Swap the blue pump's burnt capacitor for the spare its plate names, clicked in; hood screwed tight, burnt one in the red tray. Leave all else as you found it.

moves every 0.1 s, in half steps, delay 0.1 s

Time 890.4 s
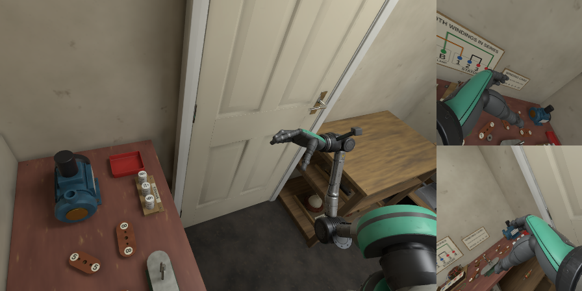C544 R584624381434525429425468558096t515488623i521606624m504606625r487607622l472604602e646691358 L518608250442531576581507559096t515512623i521394624m504394625r487393622l472396602e580655169

hold
R500496500 L500496500
R502486501e513486501 L503486499e498504515
R503474499e522474499 L503474499e501502526
R503464499e523462497 L503462499e505490526
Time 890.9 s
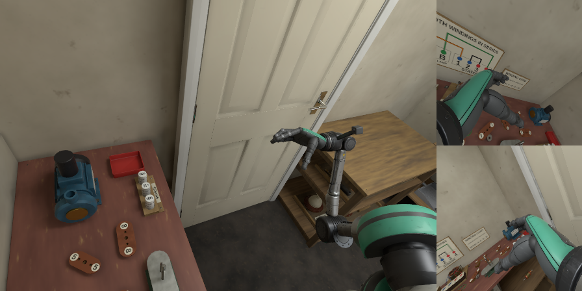C544 R584621382434525429425468558096t515488623i521606624m504606625r487607622l472604602e647690358 L518606250442530576581507558096t515512623i521394624m504394625r487393622l472396602e580655170

R503456499e522456499 L503456499e505480526
R503448499e521450504 L503448499e501472529
R500444500500500500500e519448507 L500444500e499468529
R500452500e517452503 L498450499e504468521
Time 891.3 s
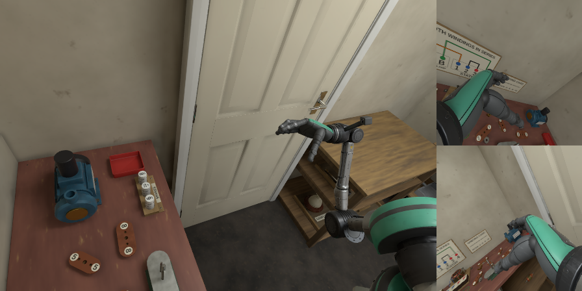C544 R585611381434525429425467558096t515488623i521606624m504606625r487607622l472604602e652680359 L518595249442530576581508558096t515512623i521394624m504394625r487393622l472396602e580651176

R500458500e513456498 L500458500e507468516
R500460500e513456498 L500460500e508470514
R500456500e512456500 L500458500e507468516
R500460500e511456497 L500460500e509468512
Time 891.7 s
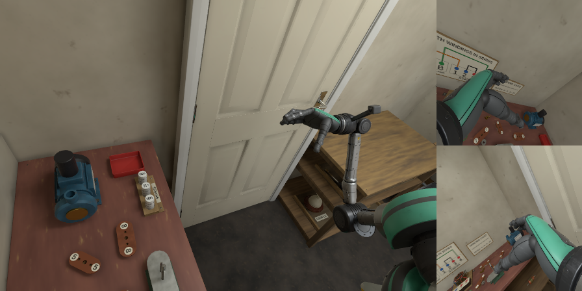C544 R585601381434525429425467558096t515488623i521606624m504606625r487607622l472604602e655670360 L518585249442530576581508558096t515512623i521394624m504394625r487393622l472396602e581644180

R498460499e511456497 L499460502e509468512
R498458499e513456498 L497460501e508468514
R499458502e512454500 L498460499e507468516
R499460502e510456499 L498460499e507468516
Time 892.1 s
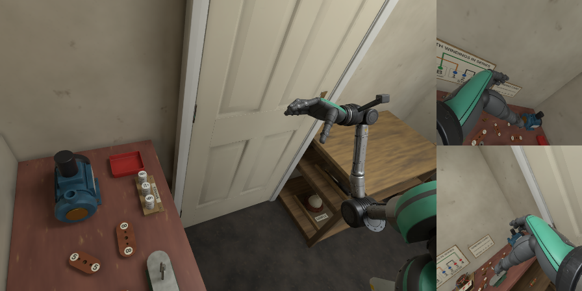C544 R584592381434525429425467558096t515488623i521606624m504606625r487607622l472604602e657660360 L518576250443530576581508558096t515512623i521394624m504394625r487393622l472396602e582637184

R500458500e510456499 L500458500e504466516
R500460500e510456499 L500460500e506468518
R500458500e512456500 L500460500e505468519
R500458500e512456500 L499460502e504470521
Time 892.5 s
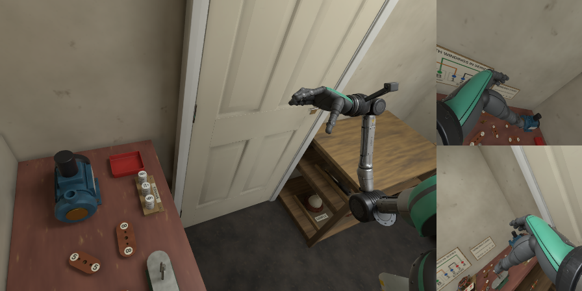C544 R584584382434525429425467558096t515488623i521606624m504606625r487607622l472604602e659651360 L518568249442531576581508558096t515512623i521394624m504394625r487393622l472396602e583630187

R500460500e512456500 L498462499e504470521
R498466499e512458496 L498466499e507474523
R498472499e512462491 L500472500e513480522
R500482500e511472493 L500482500e511490525
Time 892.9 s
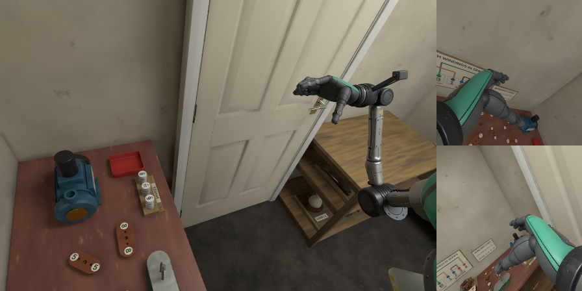C544 R584575381434525429425467558096t515488623i521606624m504606625r487607622l472604602e662641360 L518560249442530576581508558096t515512623i521394624m504394625r487393622l472396602e584624192

Re509488496 Le505502522
hold
hold
hold
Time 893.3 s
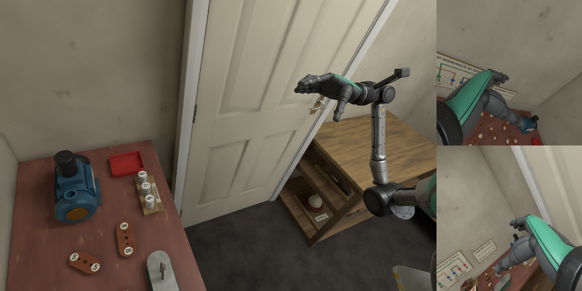C544 R584574382434525429425467558096t515488623i521606624m504606625r487607622l472604602e664638359 L518559249442530576581508558096t515512623i521394624m504394625r487393622l472396602e586623195

hold
B501499501
B504495506
B510489516
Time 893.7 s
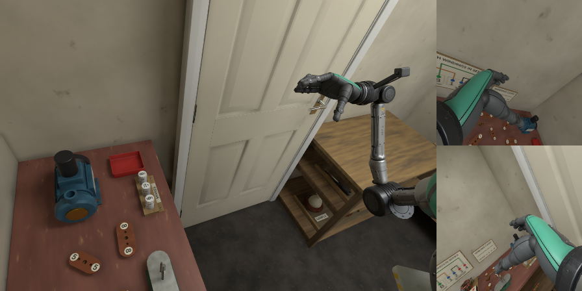C544 R584574381435525429425467557096t515488623i521606624m504606625r487607622l472604602e663638359 L518558249442530576581508559096t515512623i521394624m504394625r487393622l472396602e586623196

B518481528
B526474538
B533467547
B538463555
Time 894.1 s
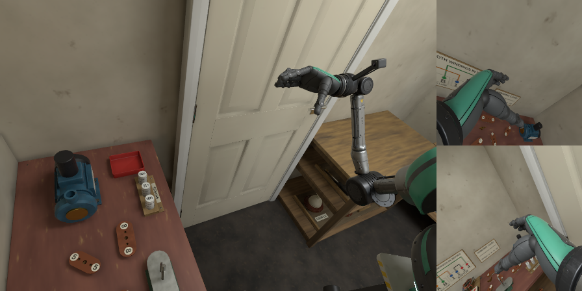C544 R568574385441525423420467550096t515488623i521606624m504606625r487607622l472604602e651638368 L514558247435530570575508566096t515512623i521394624m504394625r487393622l472396602e585623199

B541459561
B544457564
B545456566
B545457566
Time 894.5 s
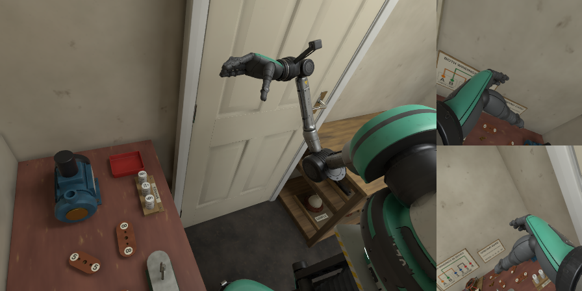C544 R531574389456525414412467535096t515488623i521606624m504606625r487607622l472604602e618638387 L503558243424530557562508578096t515512623i521394624m504394625r487393622l472396602e583623209

B543458564
B541460559
B537464553
B531469546
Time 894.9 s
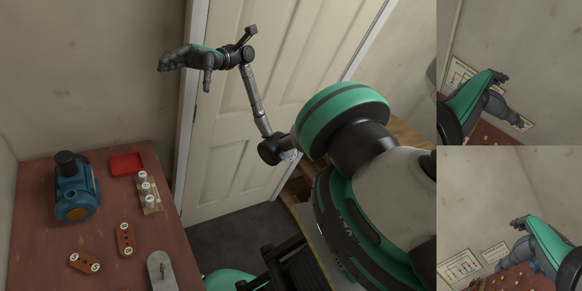C544 R495574385473525407407468518096t515488623i521606624m504606625r487607622l472604602e580638399 L494558237415531542546508588096t515512623i521394624m504394625r487393622l472396602e580623218

B524475537
B517482526
B510490515
hold
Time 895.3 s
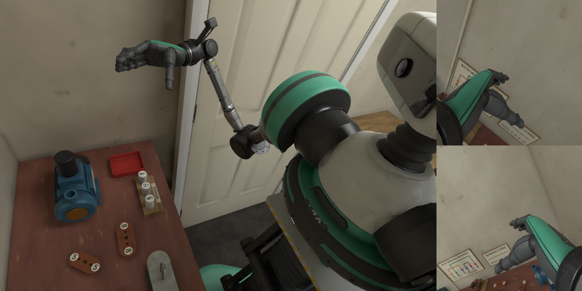C544 R475575380483525405406468509096t515488623i521606624m504606625r487607622l472604602e556638403 L489559233411531533537508592096t515512623i521394624m504394625r487393622l472396602e577623223

hold
hold
hold
hold
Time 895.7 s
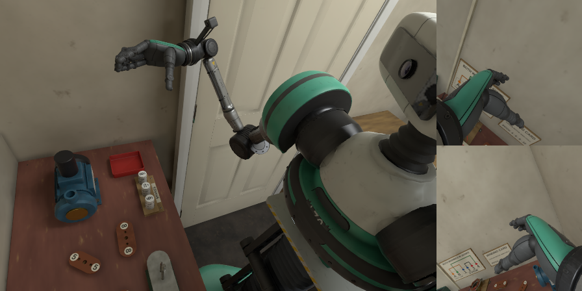C544 R477574379483525405406467508096t515488623i521606624m504606625r487607622l472604602e555638403 L491558232411530533537508593096t515512623i521394624m504394625r487393622l472396602e577623223

hold
hold
hold
hold
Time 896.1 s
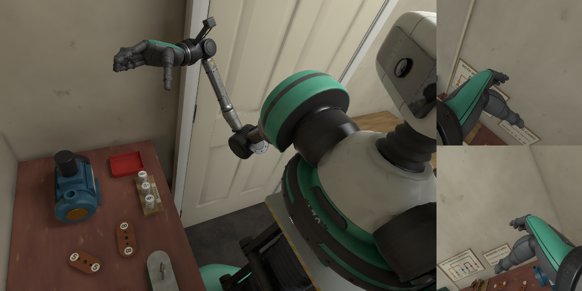C544 R475574380483525405406468509096t515488623i521606624m504606625r487607622l472604602e555638403 L490558232411531533537508593096t515512623i521394624m504394625r487393622l472396602e576623223

hold
Ri501500500r500495501
Rm501500500r500472499l501485506
Ri502500500m502500500r501440477l505454502
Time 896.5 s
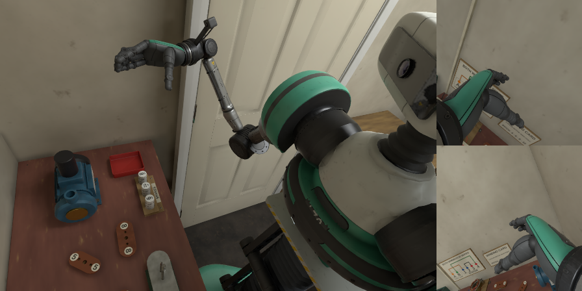C544 R476574379483525405406467509096t515488623i522605624m504606625r487603622l472604602e555638403 L490558232411530533537508593096t515512623i521394624m504394625r487393622l472396602e576623223

Rr502442452l507437477
Rr505467448l506453454
Rr503492468l504482458
Rr500499492
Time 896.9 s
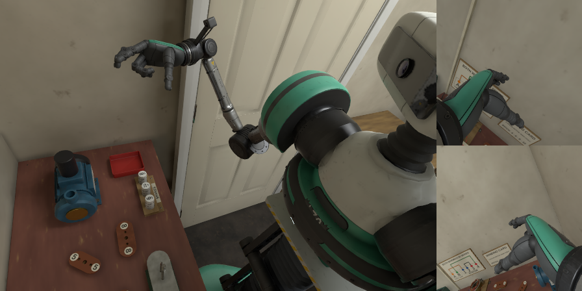C544 R476574379483525405406467509096t515488623i523606624m506606625r490540573l478537573e555638403 L490558232411530533537508593096t515512623i521394624m504394625r487393622l472396602e576623223

Rr500500498l501500496
R498500496499500495500t500504501i500493501m500496500r499501498l501500497
R496496484495502481500t500510501i500487501m500490500
R490494470491504464500t500511501i501487501m500488500r500500498l500501498
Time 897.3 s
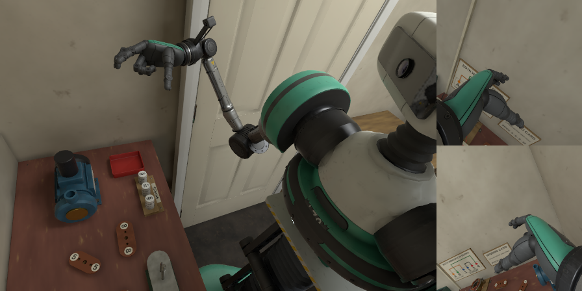C544 R475574379483525405405471509096t515490624i523601625m506604625r490540567l479538561e555638403 L490558232411530533537508593096t515512623i521394624m504394625r487393622l472396602e576623223

R482496464486506450500t500511500i501495500m500488500
R473498463481506439500t500505500i500497500m500495500
R465500465476504432500t500503500i500499500
R460502469474502428500t500512501i499493500m500495500r500500498l500500499
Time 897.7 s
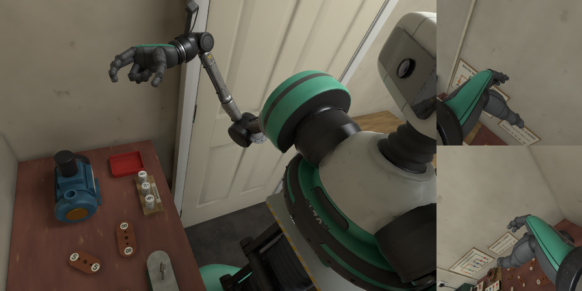C544 R471573371489519403401510513075t515502624i524591626m506592625r490540566l479539560e553632411 L490558232411530533537508593096t515512623i521394624m504394625r487393622l472396602e576623223

R456504476471502429500t500501500i500499500m501498500r499500500l501500500
R456508480470502430500t500499500r500500501l500500501
R455510485467502431500r500500501l500500501
R456512487465502430500m500501500
